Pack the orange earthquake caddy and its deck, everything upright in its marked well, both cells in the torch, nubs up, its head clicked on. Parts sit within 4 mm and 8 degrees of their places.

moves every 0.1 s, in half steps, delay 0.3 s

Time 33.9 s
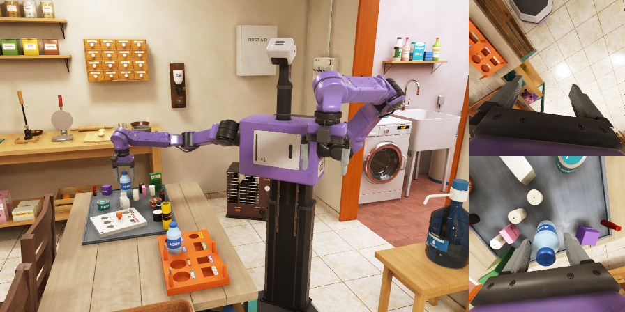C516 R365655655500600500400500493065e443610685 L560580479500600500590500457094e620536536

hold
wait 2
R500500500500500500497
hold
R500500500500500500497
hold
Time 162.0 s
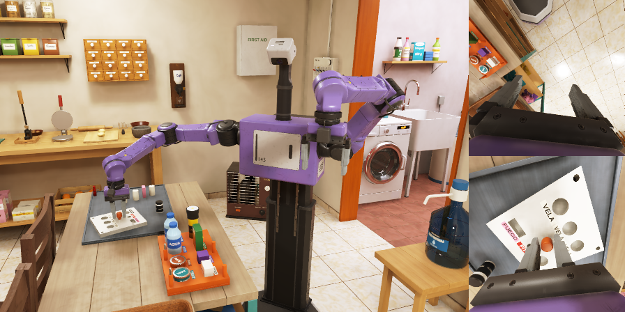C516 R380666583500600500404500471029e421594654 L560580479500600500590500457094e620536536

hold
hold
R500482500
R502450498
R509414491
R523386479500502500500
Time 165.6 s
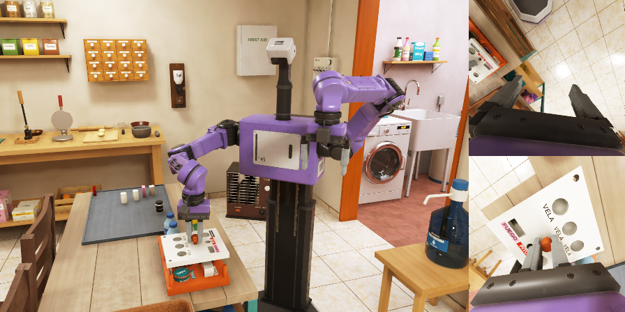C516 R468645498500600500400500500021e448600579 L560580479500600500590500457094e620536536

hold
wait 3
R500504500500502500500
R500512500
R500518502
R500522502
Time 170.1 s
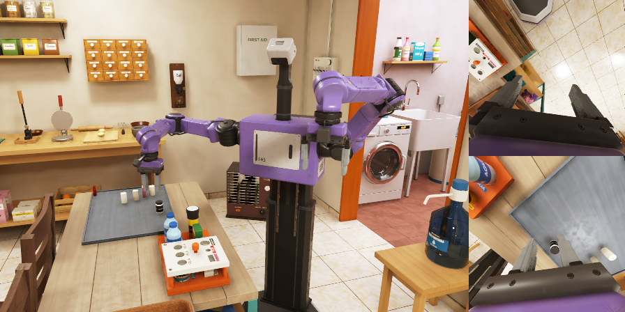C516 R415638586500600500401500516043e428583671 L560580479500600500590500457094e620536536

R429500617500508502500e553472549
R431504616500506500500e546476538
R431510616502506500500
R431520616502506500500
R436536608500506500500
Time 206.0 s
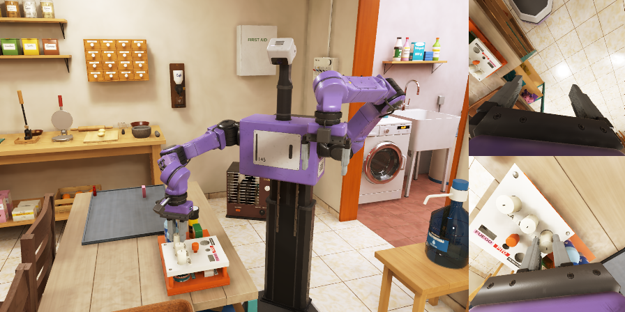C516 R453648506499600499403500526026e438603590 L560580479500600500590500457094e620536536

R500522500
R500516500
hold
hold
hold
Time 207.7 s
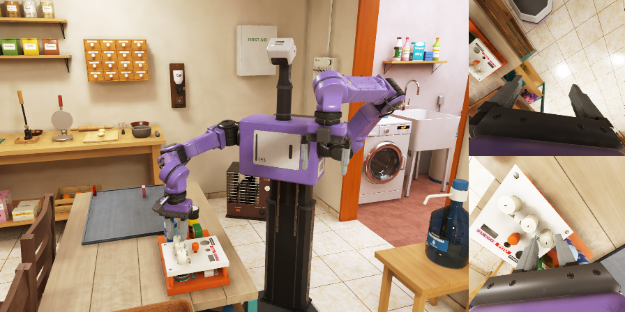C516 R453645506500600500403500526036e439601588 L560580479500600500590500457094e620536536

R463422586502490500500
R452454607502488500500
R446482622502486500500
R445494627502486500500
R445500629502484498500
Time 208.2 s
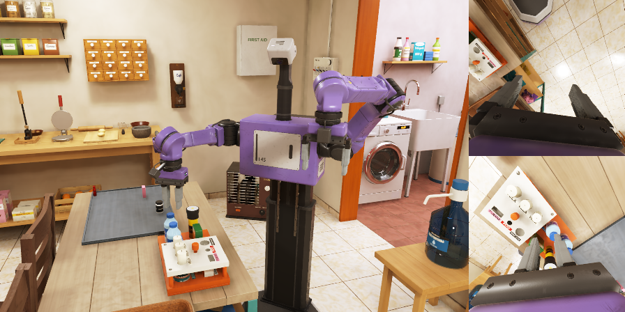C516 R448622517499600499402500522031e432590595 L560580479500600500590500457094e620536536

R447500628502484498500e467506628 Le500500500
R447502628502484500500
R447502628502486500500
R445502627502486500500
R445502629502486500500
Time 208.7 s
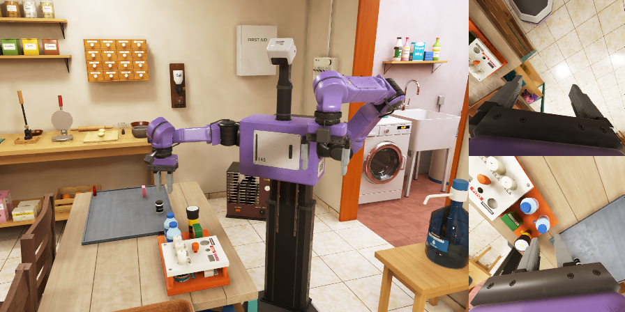C516 R436620543500600499401500511031e421589620 L560580479500600500590500456094e620536536

R445502629502486500500
R447502628502486500500
R447502626502484500500
R445502627502484500500
R445502627502484500500
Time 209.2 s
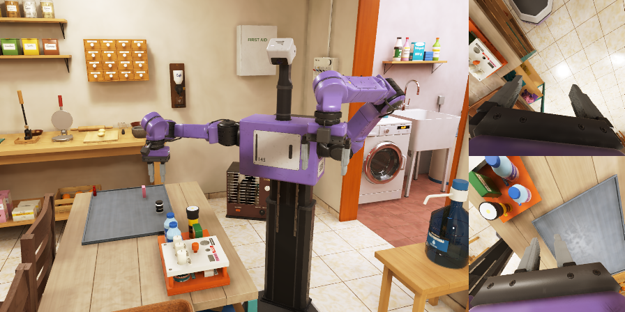C516 R425621570500600499400500501031e420588649 L560580479500600500590500457094e620536536

R445502629502486500500e563484608
R445504629500486500500e570478601
R445506629500486500500e573480591
R447510626500486500500
R446514624502486500500
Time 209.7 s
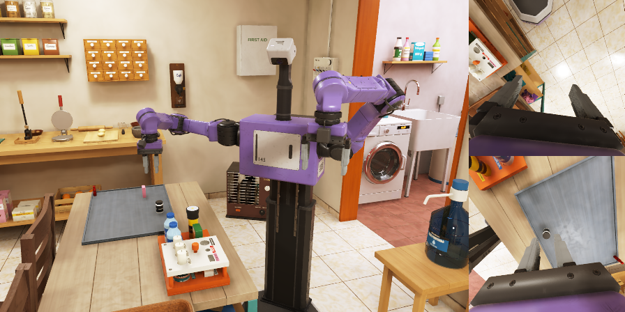C516 R413621597500600500401500489031e430586674 L560580479500600500590500457094e620536536

R446520622502486500500
R446526622502486500500
R448536620500486502500
R452548618500486502500
R454562609500488502500
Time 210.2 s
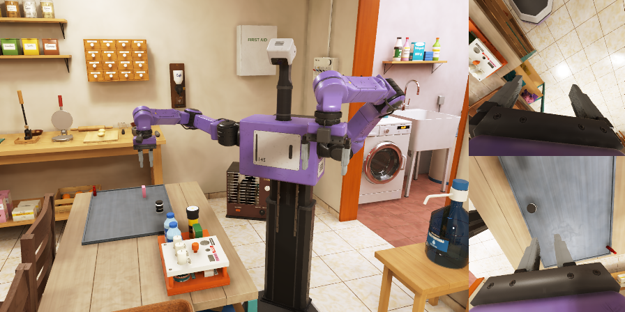C516 R401624623500600499402500479031e445583692 L560580479500600500590500457094e620536536

R459576598502488500500
R466592579502490500500
R476598558
R485588534
R492566515
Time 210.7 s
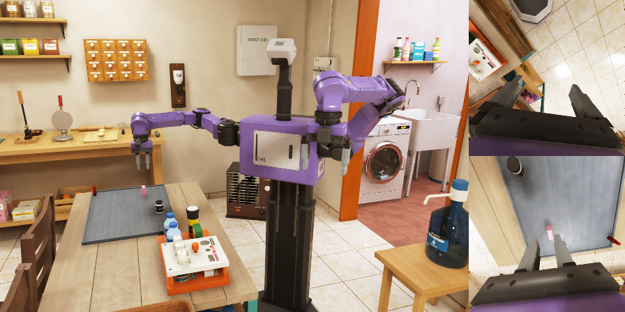C516 R391636647500600499405500470031e456583699 L560580479500600500590500457094e620536536

R497538505
hold
R502504500
hold
hold
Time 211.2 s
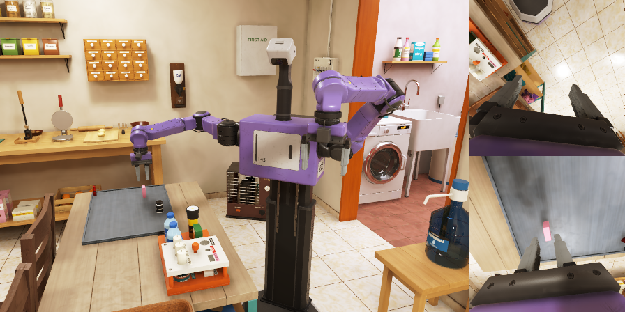C516 R388651653500600500405500468031e457587700 L560580479500600500590500457094e620536536

hold
hold
R498518500
R498536500
R498550500
R500552500
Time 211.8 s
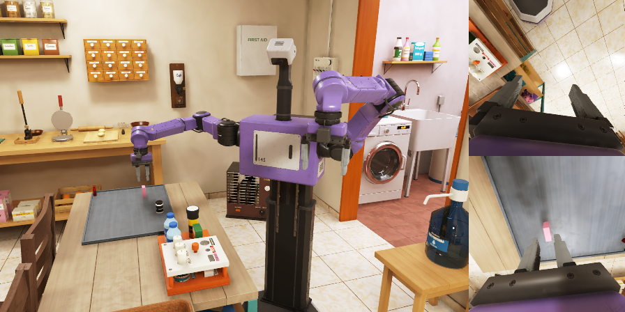C516 R388651653500600500405500468031e457588700 L560580479500600500590500457094e620536536

R500552502
R500548502
R500532500
R502516500
hold
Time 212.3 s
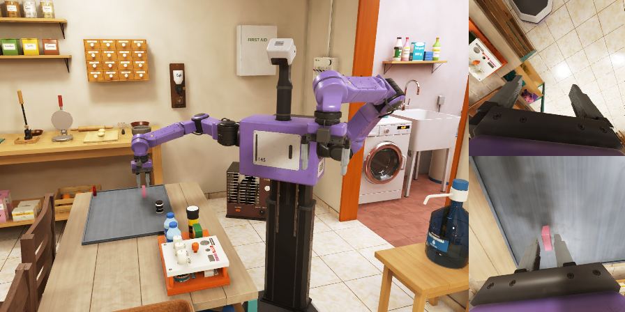C516 R388662653500600500405500468031e456591700 L560580479500600500590500457094e620536536

hold
hold
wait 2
R500500500500500500497
hold
R500500500500500500497
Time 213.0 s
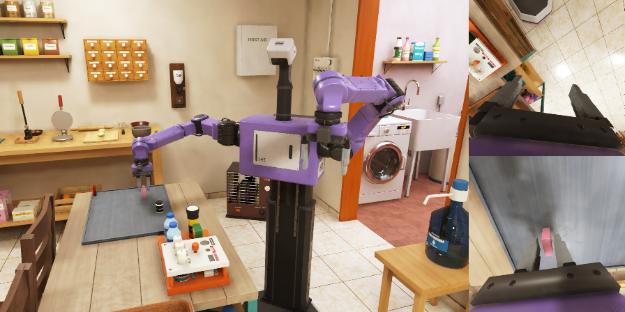C516 R388665653500600500405500468031e456592699 L560580479500600500590500457094e620536536

hold
R500500500500500500497
hold
R500500500500500500497
hold
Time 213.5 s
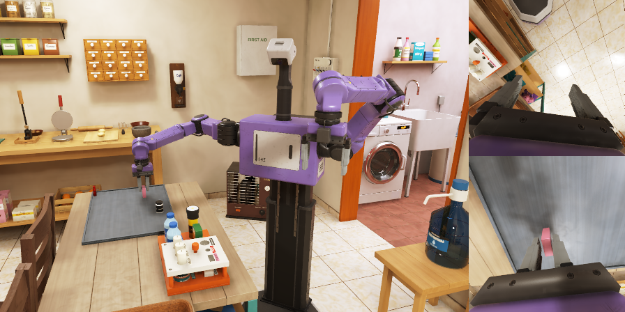C516 R388665653500600500405500468025e456592699 L560580479500600500590500457094e620536536

R500498500500500500497
hold
hold
R500500500
R500482498500500500497
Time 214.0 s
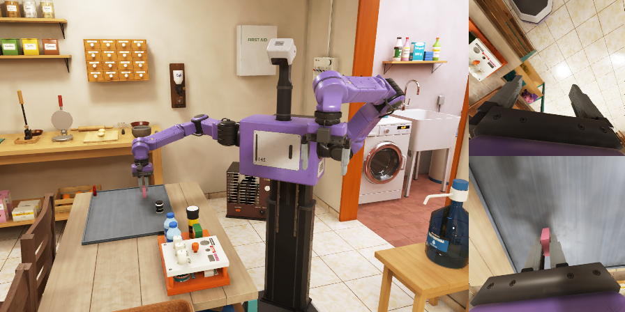C516 R388665653500600500405500468016e456592699 L560580479500600500590500457094e620536536

R501452496
R506418485e506470503 Le500498500
R514394470e504464501
R525390446e495464497
R536398422
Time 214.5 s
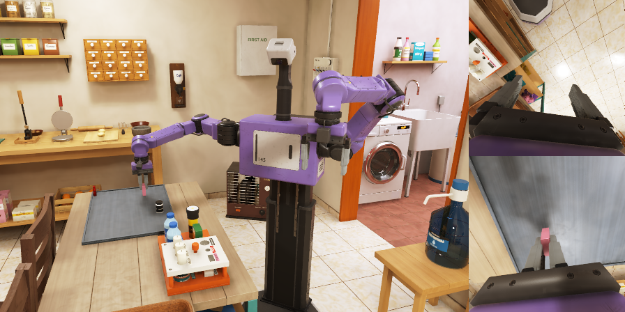C516 R388662653500600500405500468015e456591699 L560580479500600500590500457094e620536536

R545416401
R552434390
R554450382
R556460379
R560470377
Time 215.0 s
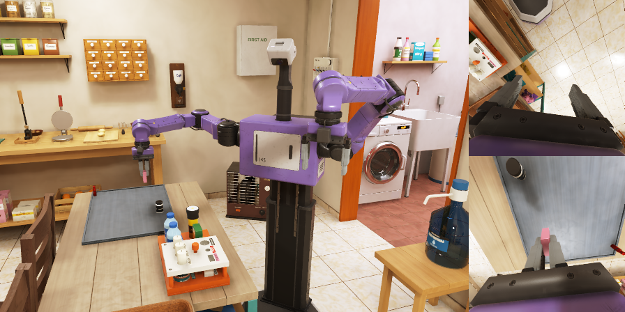C516 R394639639500600500405500468015e455585699 L560580479500600500590500457094e620536536

R562478376
R562486376498502500500
R562490376
R564494374
R564496376
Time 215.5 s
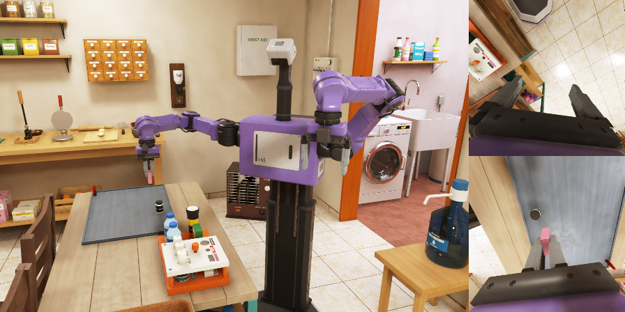C516 R407632613500600500405500468015e443585690 L560580479500600500590500457094e620536536

R566500376
R566500378
R568500378498500502500
R568498378496500503500
R570500377495500505500
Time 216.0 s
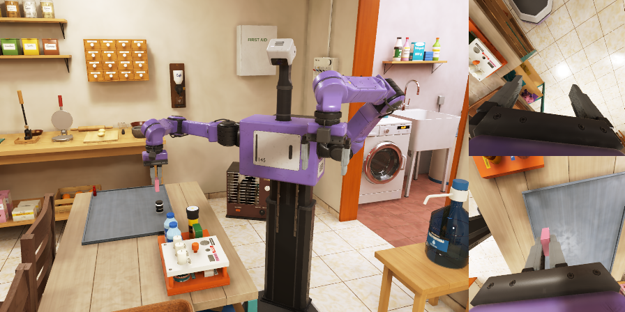C516 R421631587500600500405500469015e428588672 L560580479500600500590500457094e620536536

R570500379495500505500
R570500379495500505500
R570500379495502505500e496508367
R572500379495502505500e506508366
R575500381495500505500e516508369
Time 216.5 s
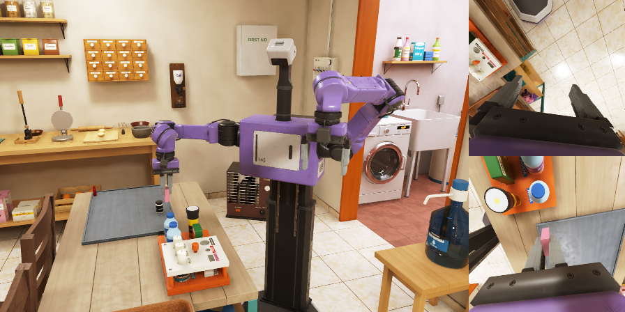C516 R436631561497600498405497469015e420588646 L560580479500600500590500457094e620536536

R575498381495500505500e527502371
R575500381495500505500e537500374
R575500381495500505500e546500379
R575500381495500505500e557500383
R575502383495500505500
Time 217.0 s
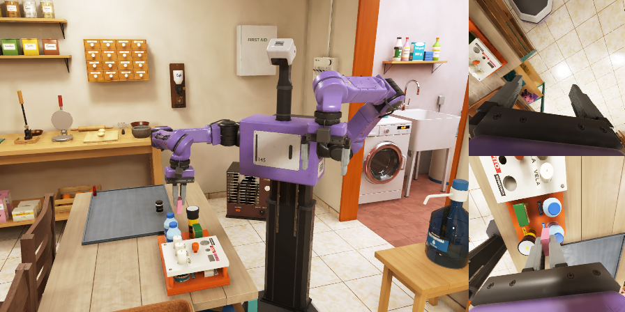C516 R450631538494600496405493470015e422589617 L560580479500600500590500457094e620536536

R575506383495500505500
R575512385493500505500
R575522387493500505500
R571538397
R558556411495500505500
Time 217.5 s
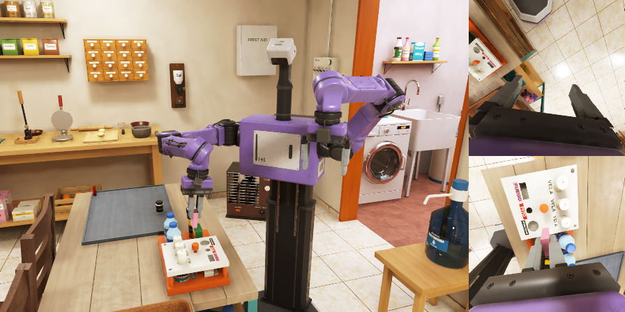C516 R468631511490599493405489470015e435588591 L560580479500600500590500457094e620536536

R542564436495500505500
R523560463493500505500
R508544483
hold
hold
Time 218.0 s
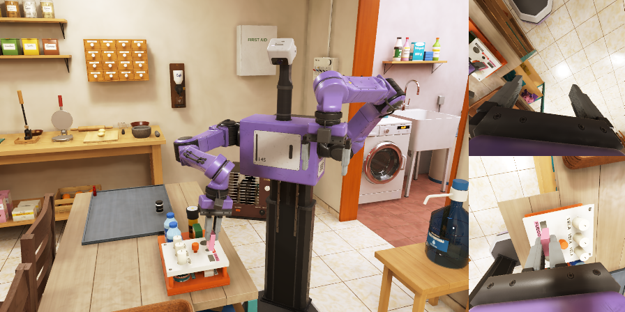C516 R482641492487599490406485471015e454591574 L560580479500600500590500457094e620536536

R498502500
hold
hold
hold
hold
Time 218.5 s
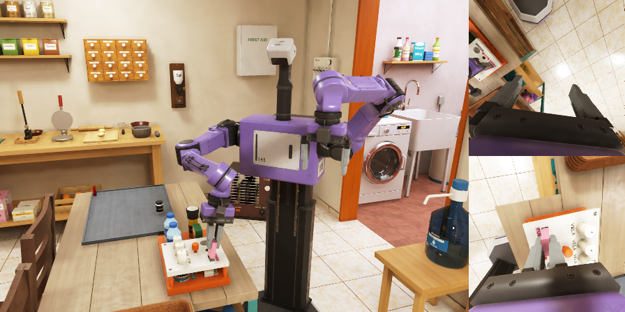C516 R483645491486598488406483471015e455594574 L560580479500600500590500457094e620536536

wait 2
R498504500
R498508500
R498510500
R498510500
R501506504
R503504508
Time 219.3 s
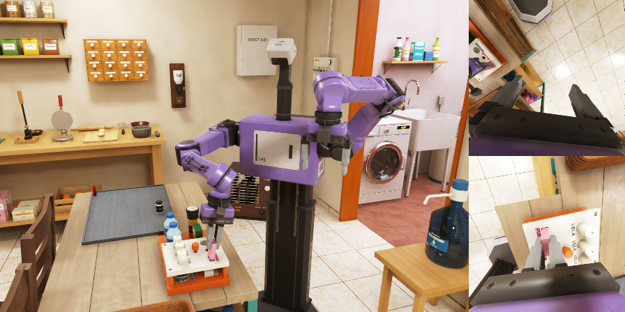C516 R482646491486598488406483471015e455594574 L560580479500600500590500457094e620536536

R503502506505500493500
R498502500512500484500
R495504497519500477500
R493504495519500477500
R495508495514500484500
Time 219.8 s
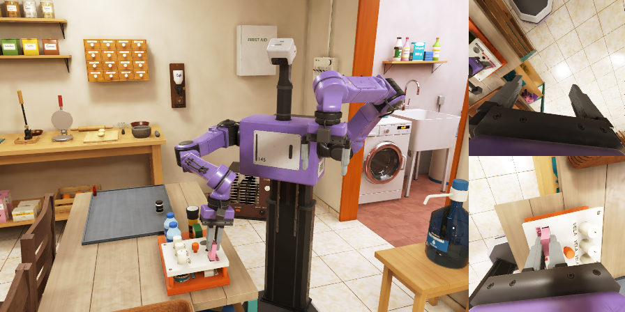C516 R482647491488599489405485471015e455595574 L560580479500600500590500457094e620536536

R497508496
R498510498
R500510498
hold
R500504500
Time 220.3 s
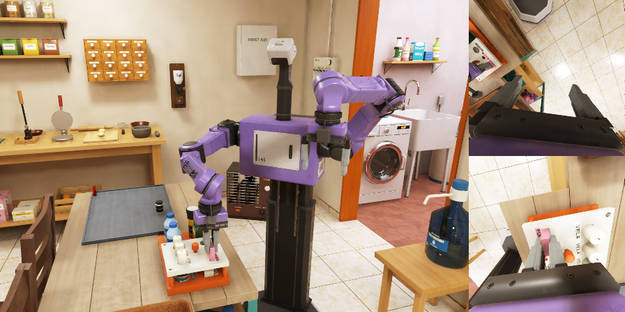C516 R481649490500600500404500470015e459595572 L560580479500600500590500457094e620536536

hold
hold
hold
R500500500500500500509
hold
hold
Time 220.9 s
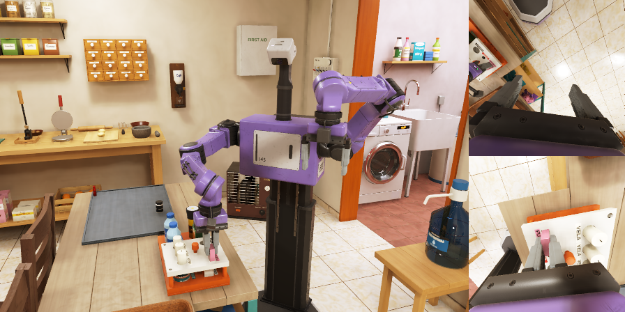C516 R481650490500600500404500470015e459596572 L560580479500600500590500457094e620536536

hold
R500482500
R498450502
R491426519
R473420550e438472535
R455438583500500500523
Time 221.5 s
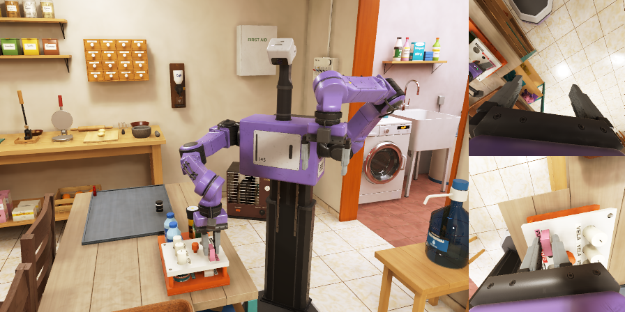C516 R481649490500600500404500470024e460596571 L560580479500600500590500457094e620536536

R440464607
R434486620
R435498626
R435500626
R436502626
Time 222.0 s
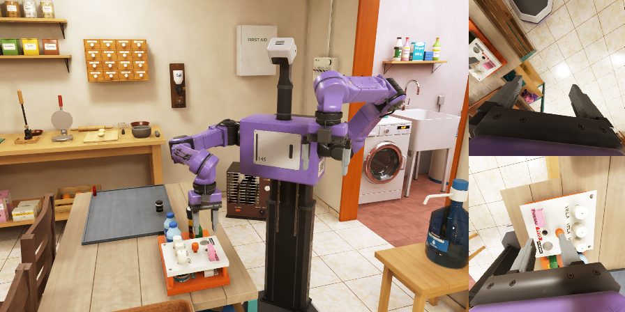C516 R475636501500600499405499470047e446591580 L560580479500600500590500457094e620535536

R435500626
R435502626
R433502626e453504632
R435502626e466504632
R435500626
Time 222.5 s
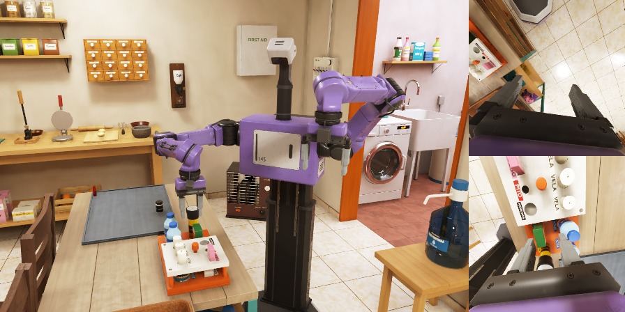C516 R461635527500600499405499470047e427592604 L560580479500600500590500457094e620535536

R435500626
R435502626
R435502626
R432500624
R433500626
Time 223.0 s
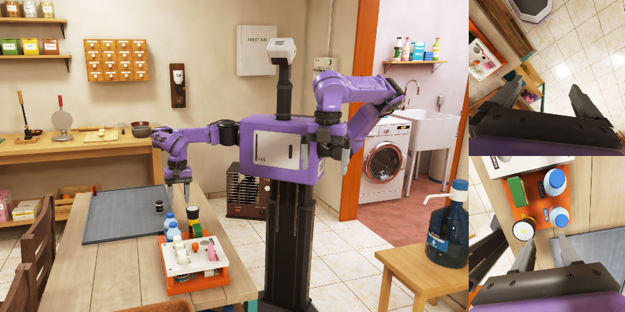C516 R447635553500600499405499470047e419592632 L560580479500600500590500457094e620536536

R434502624
R435506626
R434514624
R434524622
R441542613e571482589
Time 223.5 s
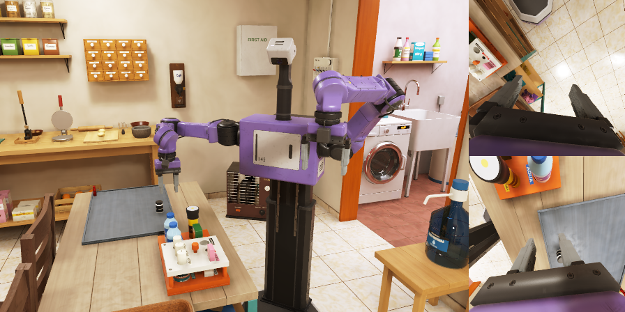C516 R433635579500600499405500470047e424588663 L560580479500600500590500457094e620536536

R449560598e562482568
R463570572
R478566543
R491548519
R497528506
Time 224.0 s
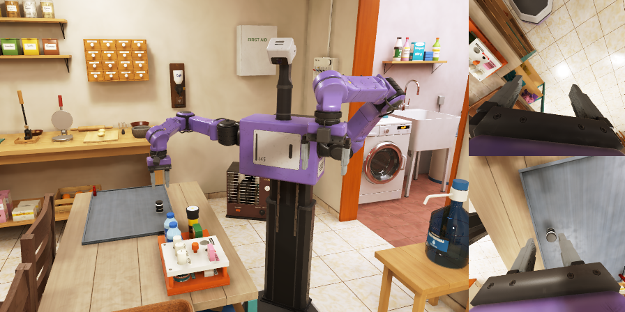C516 R419642604500600499405500470047e439584686 L560580479500600500590500457094e620535536

hold
hold
hold
hold
hold
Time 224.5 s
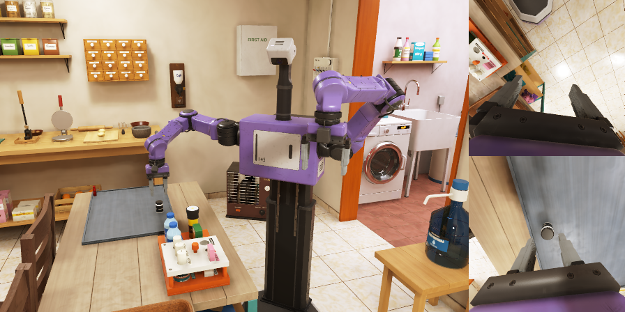C516 R416652609500600500405500470047e442584689 L560580479500600500590500457094e620536536

hold
R498518500
R498536500
R498550500
R498554500
R498552500
R500550500
R502534500
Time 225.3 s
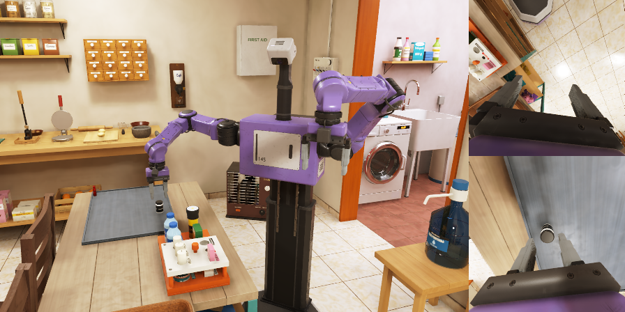C516 R416656609500600500405500470047e441584688 L560580479500600500590500457094e620536536

hold
R500504500
hold
hold
hold
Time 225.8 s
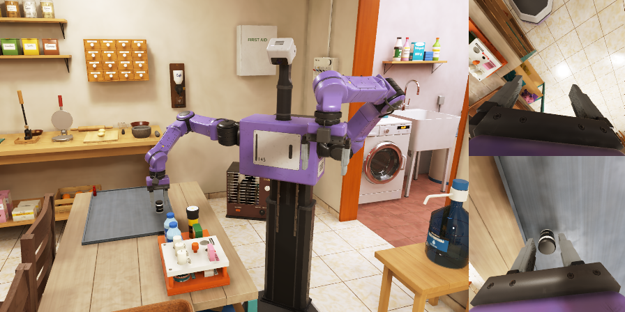C516 R416665609500600500405500470047e439585686 L560580479500600500590500457094e620536536

hold
R500500500500500500497
hold
R500500500500500500497
hold
R500500500500500500497
hold
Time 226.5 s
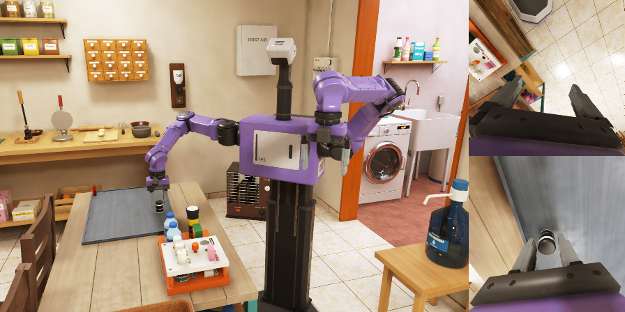C516 R416665609500600500405500470041e439586686 L560580479500600500590500457094e620536536

R500498500500500500497
hold
R500498500500500500497
hold
R500500500500500500497
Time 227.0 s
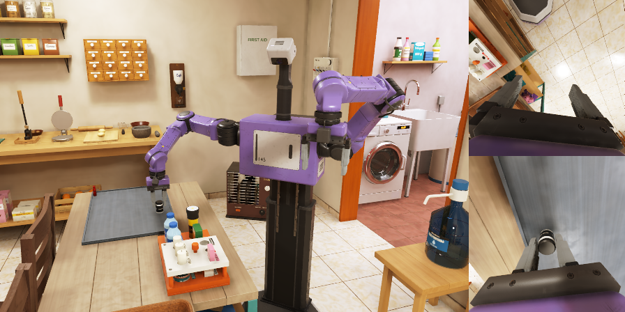C516 R416665609500600500405500470035e439586686 L560580479500600500590500457094e620536536

hold
R502482500500500500497
R502450498
R505414489
R513388476e499486496
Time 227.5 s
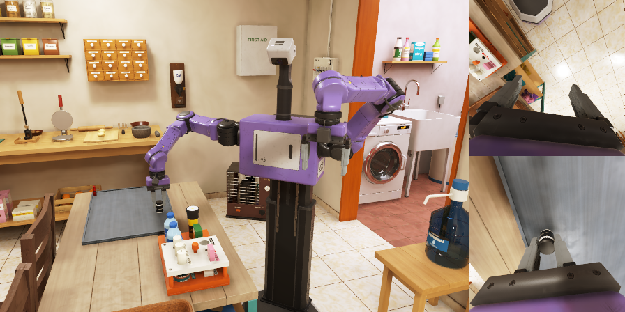C516 R416665609500600500405500470030e439586686 L560580479500600500590500457094e620536536

R522382455e481494478
R533386433e462500457
R543402413e444510433
R551420398e434514414
R557438387e431514394
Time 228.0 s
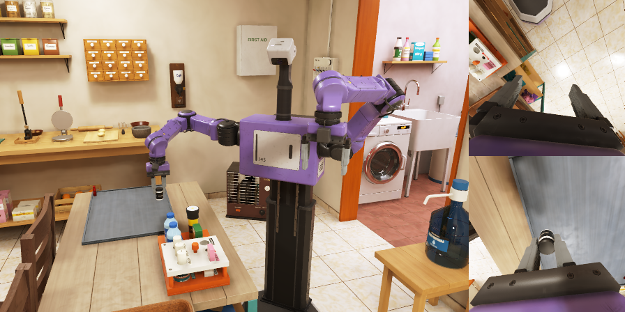C516 R418646605500600500404499470030e440584687 L560580479500600500590500456094e620536536

R562452380
R566466378
R570476377
R570484377
R570490377
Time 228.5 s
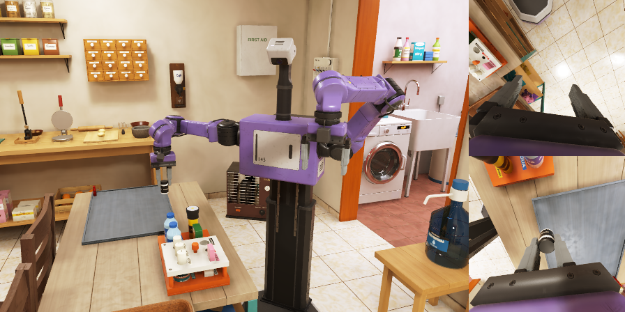C516 R429631583500600500405500470030e427587668 L560580479500600500590500457094e620536536

R572496377
R574498379e502512354
R574500379e513512359
R576502381e525510361
R576504381e536506366
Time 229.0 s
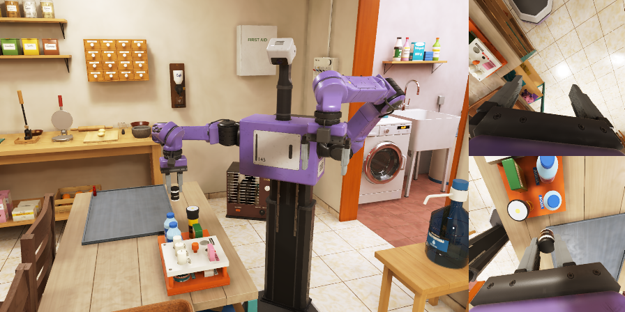C516 R445628557500600500404500470030e419589638 L560580479500600500590500457094e620536536

R576508381e547504370
R577520384e556510377
R575534387
R567554402
R554572420
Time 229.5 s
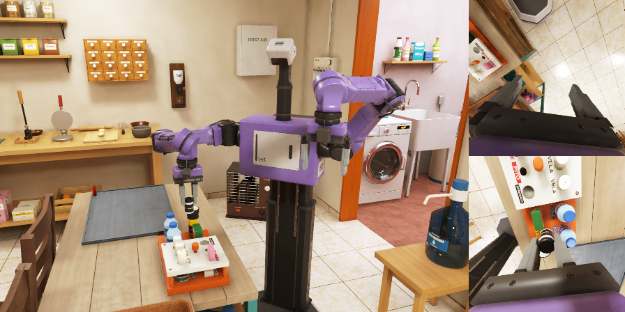C516 R460628534500600501404500470030e425591608 L560580479500600500590500457094e620536536

R535578447
R518570469
R506548487
R499526496
hold
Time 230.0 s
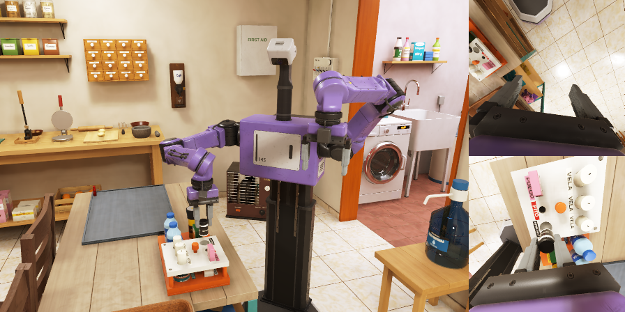C516 R474641514500600501404500470030e437596589 L560580479500600500590500457094e620536536

hold
hold
hold
hold
hold
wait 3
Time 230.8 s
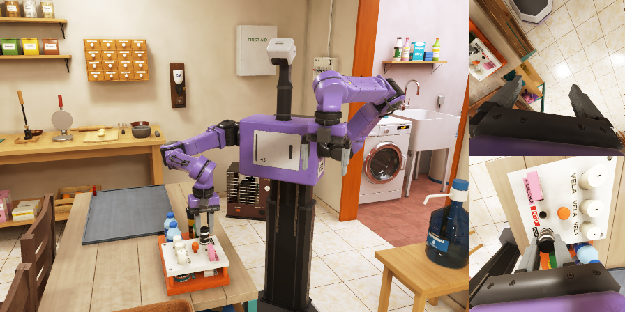C516 R474645513500600500405500470030e438599588 L560580479500600500590500457094e620536536

R498502500502500502500
R498506500
R500510500
R502514500
R502516500
R500514500
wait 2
